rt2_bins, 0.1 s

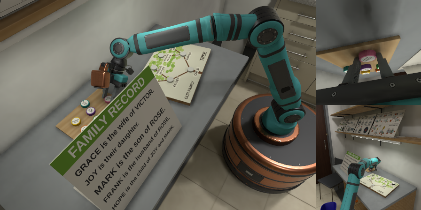R 998 74 28, 36 53 -77, -83 56 0, 37. Base. Camera 782 695 763, 0 -61 -79, -100 3 -2

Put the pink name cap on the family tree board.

0 128 128 129 128 128 128 255 128 128 128
